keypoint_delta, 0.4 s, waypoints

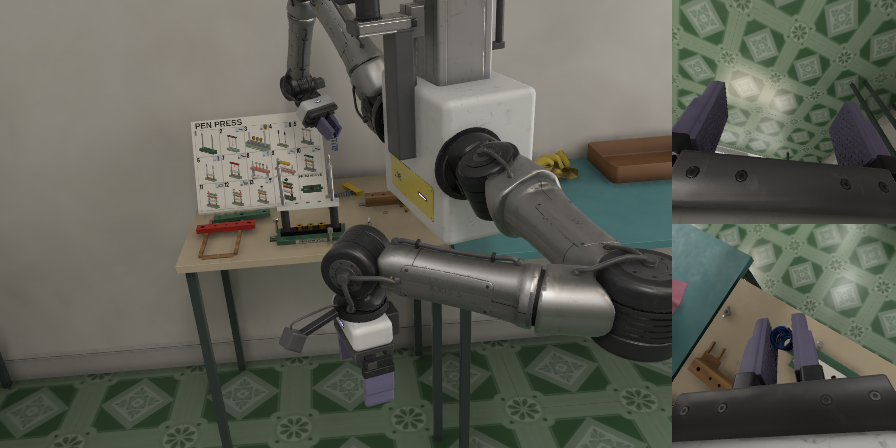R -53 553 1661, 52 62 -59, -75 1 -66, 17. L -6 578 701, 0 100 0, -30 0 95, 94. Base. Camera 1628, -4 45 89, 100 8 0

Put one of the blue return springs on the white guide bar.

R475503501500499502528499522 L501501500 B501500500
